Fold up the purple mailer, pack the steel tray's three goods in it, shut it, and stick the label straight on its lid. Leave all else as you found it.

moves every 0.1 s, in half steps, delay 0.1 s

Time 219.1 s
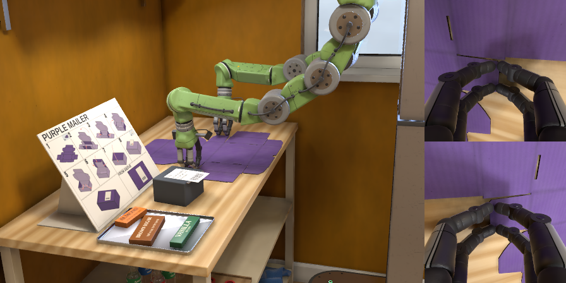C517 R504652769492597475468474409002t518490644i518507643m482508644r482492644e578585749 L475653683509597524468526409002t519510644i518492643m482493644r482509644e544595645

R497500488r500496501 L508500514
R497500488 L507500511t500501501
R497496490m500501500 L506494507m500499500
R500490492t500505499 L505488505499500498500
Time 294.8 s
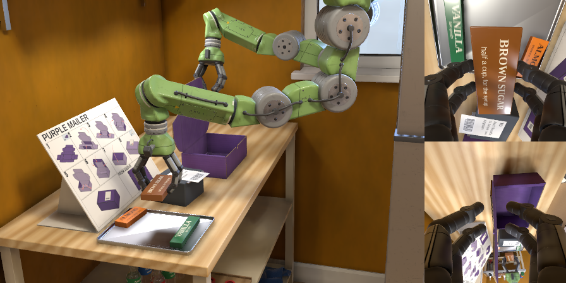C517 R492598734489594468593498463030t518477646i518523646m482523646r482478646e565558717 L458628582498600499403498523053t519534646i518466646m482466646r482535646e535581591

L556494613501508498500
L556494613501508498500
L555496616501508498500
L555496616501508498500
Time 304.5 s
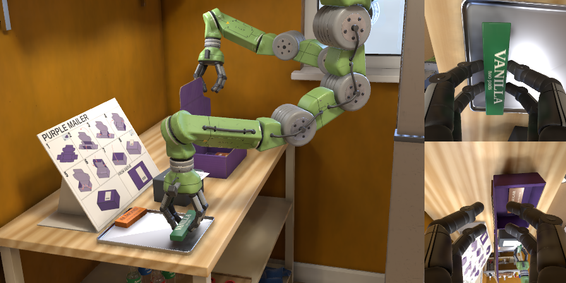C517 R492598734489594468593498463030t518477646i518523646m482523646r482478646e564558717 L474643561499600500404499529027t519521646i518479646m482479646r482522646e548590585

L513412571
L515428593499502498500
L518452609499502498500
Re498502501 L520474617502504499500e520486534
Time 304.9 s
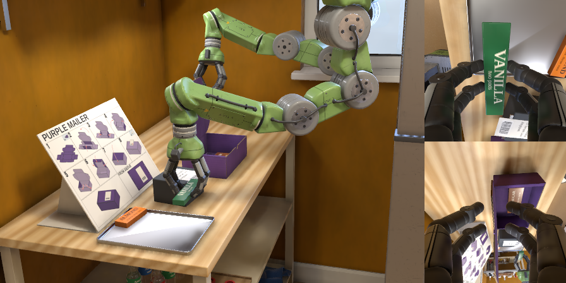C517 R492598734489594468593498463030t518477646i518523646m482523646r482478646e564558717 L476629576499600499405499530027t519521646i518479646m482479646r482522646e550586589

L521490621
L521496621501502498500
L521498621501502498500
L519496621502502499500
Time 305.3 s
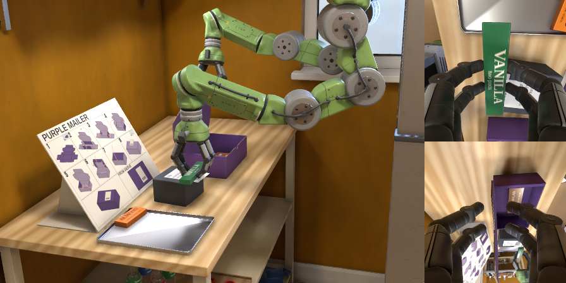C517 R492598734489594468593498463030t518477646i518523646m482523646r482478646e564559717 L480627602499600499405500532027t519521646i518479646m482479646r482522646e555585596

L521496621502502499500
L521496621502502499500
L521496621502502499500
L523498620502502499500
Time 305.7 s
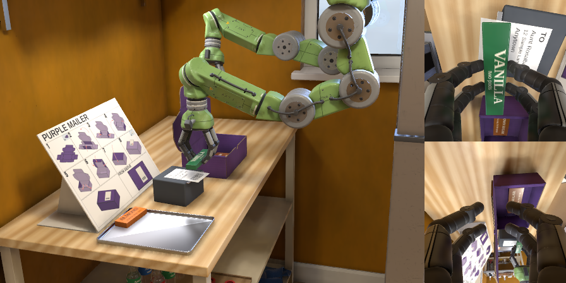C517 R492598734489594468593498463030t518477646i518523646m482523646r482478646e564559717 L484626632500600499406500534027t519521646i518479646m482479646r482522646e553586606

L527500619502502499500
L532502618
L534502617
L534504617
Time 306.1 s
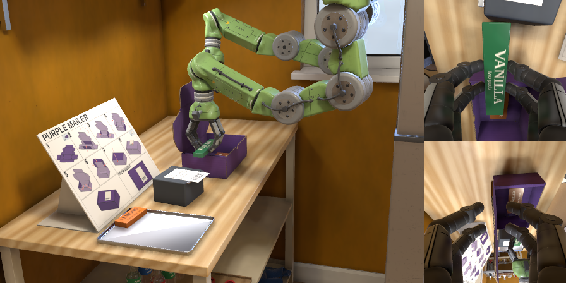C517 R492598734489594468593498463030t518477646i518523646m482523646r482478646e564559717 L489627654500600499406500535027t519521646i518479646m482479646r482522646e551586613

L534504617
L536504617502502501500
L533502603
L526502578
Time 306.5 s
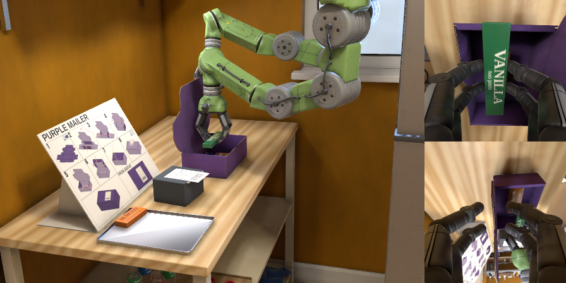C517 R492598734489594468593498463030t518477646i518523646m482523646r482478646e565559717 L496628682500600499407500536027t519521646i518479646m482479646r482522646e548585629

L516500550
hold
L502498501
hold
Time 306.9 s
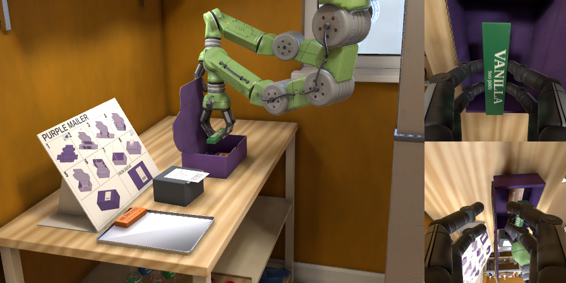C517 R492598734489594467593498463030t518477646i518523646m482523646r482478646e565559717 L498628689499600499407500536027t519521646i518479646m482479646r482522646e548584632

hold
L499516498
L499534498
L499546498
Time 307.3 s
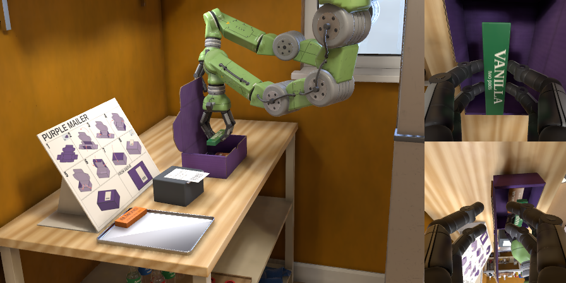C517 R493598734489594467593498463030t518477646i518523646m482523646r482478646e565559717 L498632689499600499407500536027t519521646i518479646m482479646r482522646e548586632

L499552498
L501556498
L501554498
L501540498
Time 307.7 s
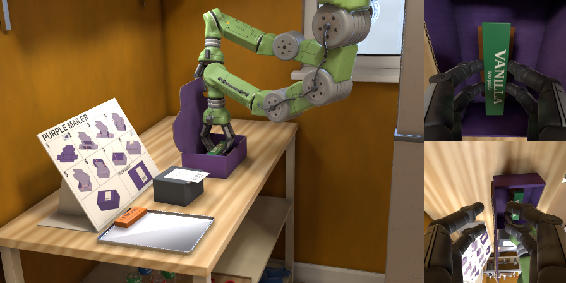C517 R492598734489594467593498463030t518477646i518523646m482523646r482478646e565559717 L498643689500600499407500536027t519521646i518479646m482479646r482522646e548590632

L501524498
L501510498
hold
hold
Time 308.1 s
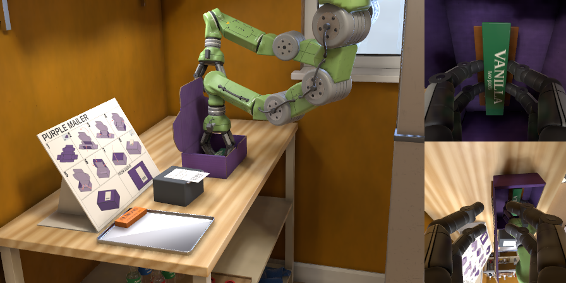C517 R492598734489594467593498463030t518477646i518523646m482523646r482478646e565559717 L498648689499600500407500536027t519521646i518479646m482479646r482522646e549592631

L501500498t500492498i500511497m500511497r500488497
Lt500497499i500504499m500504499r500496499
Lt500501500i500499500m500499500r500501500
L501496498t500501500i500499500m500499500r500501500
Lt500502500i500499500m500499500r500502500
L501488498t500502500i500498500m500498500r500502500
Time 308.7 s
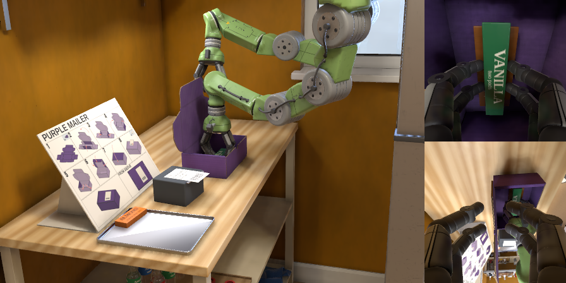C517 R492598734489594467593498463030t518477646i518523646m482523646r482478646e565559717 L498648689499600500407499536030t519523646i518477646m482477646r482523646e549592631

L501462498t500506500i500494500m500494500r500505500
L502434491t500508500i500491500m500491500r500508500
L495418466t500507500
L486418435r500505500
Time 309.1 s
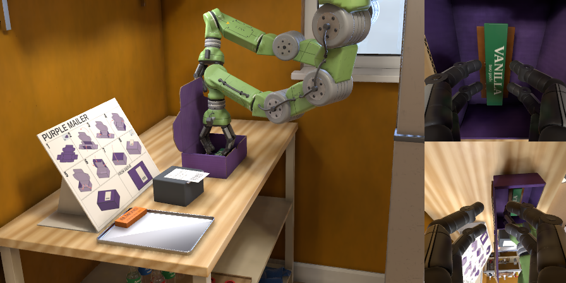C517 R492598734489594467593498463030t518477646i518523646m482523646r482478646e565559717 L498638688499600500407499536044t519530647i518470647m482470646r482530646e549589630

L475444403
L469476380
L466492370
L464494371
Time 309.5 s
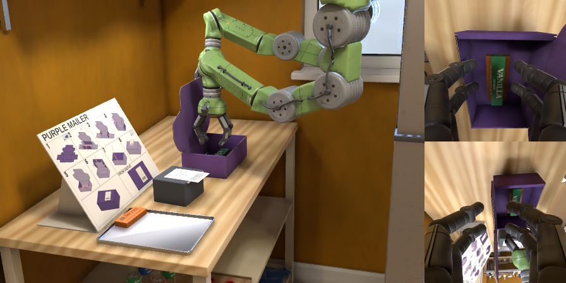C517 R492598734489594467593498463030t518477646i518523646m482523646r482478646e564559717 L492628667499600501407499536049t519533646i518467646m482467646r482533646e551588618

L461496372
L453496374
L441496383498502499500
L427498392498504499500
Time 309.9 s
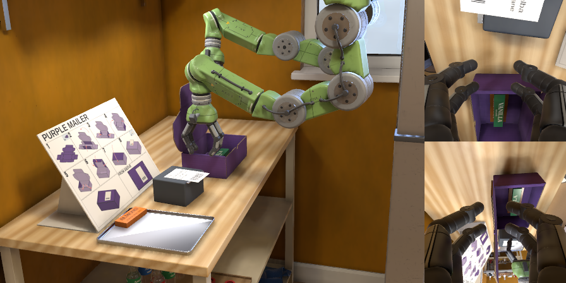C517 R492598734489594467593498463030t518477646i518523646m482523646r482478646e564559717 L483627640499600501407499536049t519533646i518467646m482467646r482533646e550587608

L416500397498506501500
L412502400
L412502400499504502500
L414500399499506502500
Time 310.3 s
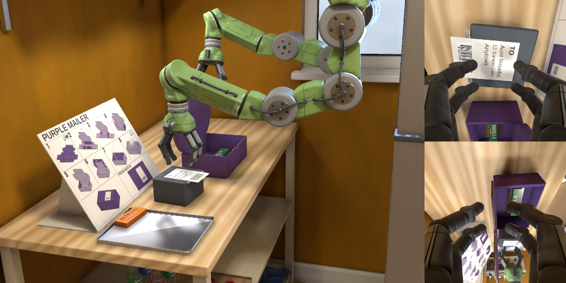C517 R492598734489594468593498463030t518477646i518523646m482523646r482478646e565559717 L465627618500600500408500539049t519533646i518467646m482467646r482533646e537583603

L414500399499506502500
L415504401499504502500
L418526406499504502500
L427548414499504502500
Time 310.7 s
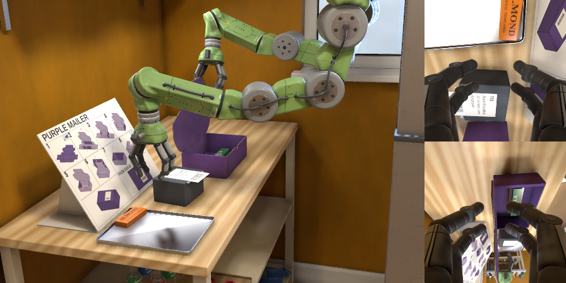C517 R492598734489594468593498463030t518477646i518523646m482523646r482478646e565559717 L449628599501600500409501542049t519533646i518467646m482467646r482533646e525578597

L445554434
L463544456499502504500
L484524480
L498506494
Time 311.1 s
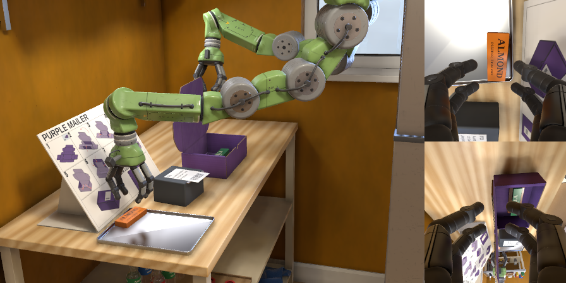C517 R492598734489594468593498463030t518477646i518523646m482523646r482478646e565559717 L435639584501600500410501545049t519533646i518467646m482467646r482533646e512573590

hold
hold
L500498500501500502500
L500500500
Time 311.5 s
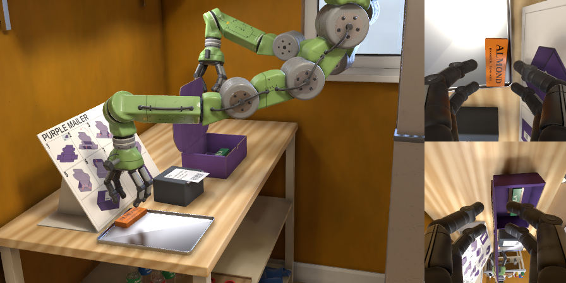C517 R492598734489594468593498463030t518477646i518523646m482523646r482478646e565559717 L435640584500600500410500545049t519533646i518467646m482467646r482533646e513574590

L504508499
L506522498
L506532498
L504538499
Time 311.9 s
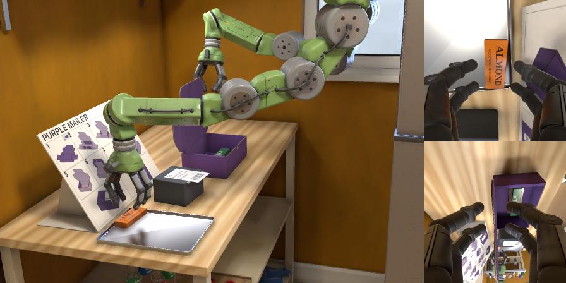C517 R492598734489594468593498463030t518477646i518523646m482523646r482478646e565559717 L435643584500600500410500545049t519533646i518467646m482467646r482533646e513575590

L504536499
L502526501
L506516500
L510506497
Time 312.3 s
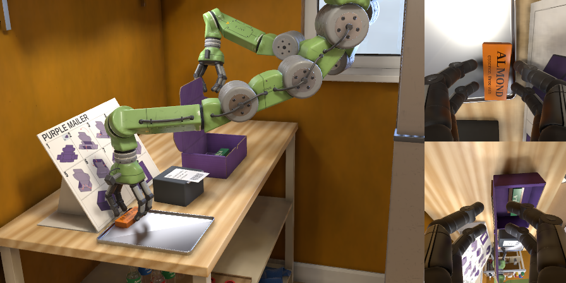C517 R492598734489594468593498463030t518477646i518523646m482523646r482478646e565559717 L436650584500600500410500545049t519533646i518467646m482467646r482533646e512576590

L515502494
L517502493
L515504494
L510504497
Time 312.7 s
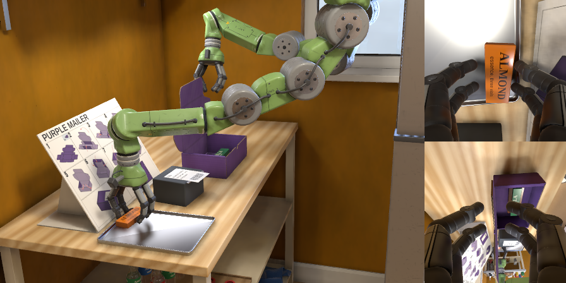C517 R492598734489594468593498463030t518477646i518523646m482523646r482478646e565559717 L437651583499600500411499545051t519534647i518467646m482467646r482533646e515578590

L508506498
Lt500497500
hold
Lt500496500
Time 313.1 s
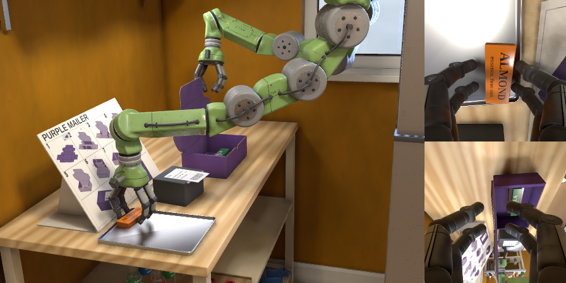C517 R492598734489594468593498463030t518477646i518523646m482523646r482478646e565559717 L438651583498600500411499545052t519535647i518467646m482467646r482533646e516579589

hold
L506502498t499495500
L506498498
L508496498
L510496497t500496499
L512496497
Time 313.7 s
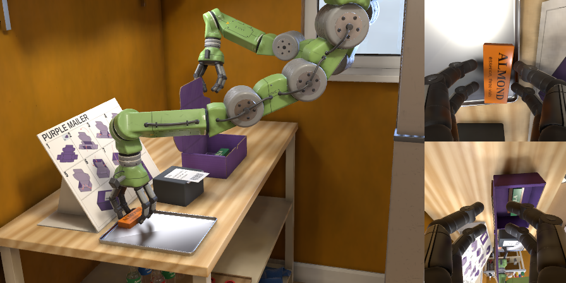C517 R492598734489594468593498463030t518477646i518523646m482523646r482478646e565559717 L438651582499600500411499545049t518533647i518467646m482467646r482533646e516579589

L512498497
L510502497
L506506498
L504508499t501498500
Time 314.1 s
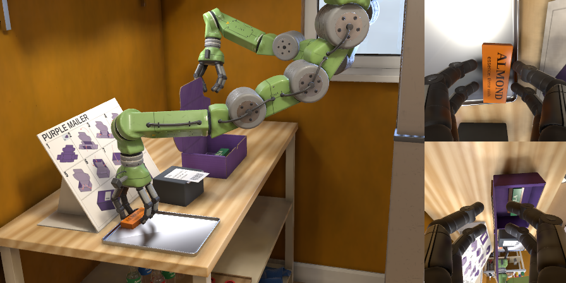C517 R492598734489594468593498463030t518477646i518523646m482523646r482478646e565559717 L440651582499600500410499545049t518532646i518467646m482467646r482532646e517580589

Lt501499500r500501501
Lr500502501
hold
Lt500500501r500503501
L504506499500500500500i500505500m500505500r500496500
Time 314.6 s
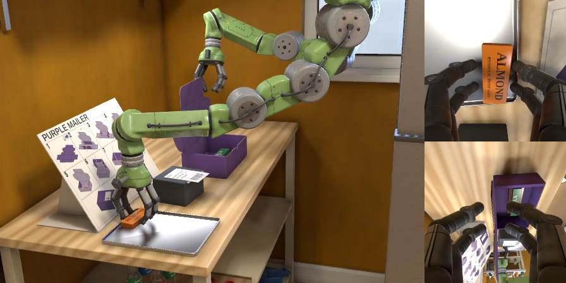C517 R493598734489594468593498463030t518477646i518523646m482523646r482478646e565559717 L440651582499600500411499545048t519531646i518467646m482467646r482531646e517580589

L504506499504500505500t500501500
L504508499505498509500i500505500r500495500
L504506501505498509500i500505500m500505500r500495500
L502504501504500505500i500505500m500505500r500496500
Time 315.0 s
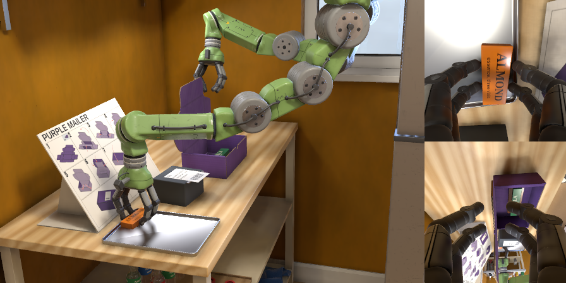C517 R492598734489594468593498463030t518477646i518523646m482523646r482478646e565559717 L440652582493600502411493544043t518531646i518472646m482472646r482527646e520583589

Lt500498500i500503499m500503499r500497499
L500504500t500493499i500509497m500509497r500490497
Lt500489498i500514495m500515495r500484495
Lt500490498i500514496m500515496r500483495
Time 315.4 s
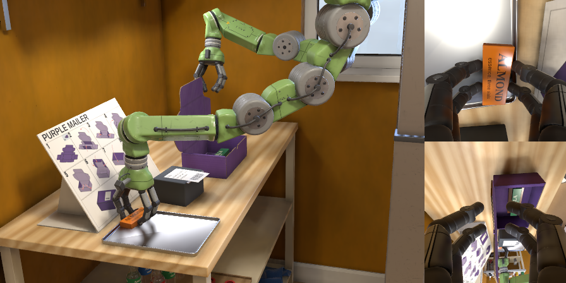C517 R492598734489594468593498463030t518477646i518523646m482523646r482478646e564559717 L439652582492600504411491544036t518529646i518476645m482475645r482526646e521584588

hold
hold
L504494499
L504486499
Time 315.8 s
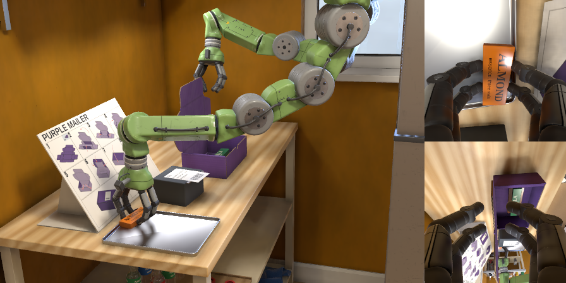C517 R492598734489594468593498463030t518477646i518523646m482523646r482478646e565559717 L439652582492600504411491544035t518528646i518477645m482475646r482526646e521584588

L504474499
L504466499
L506470500
L506478500
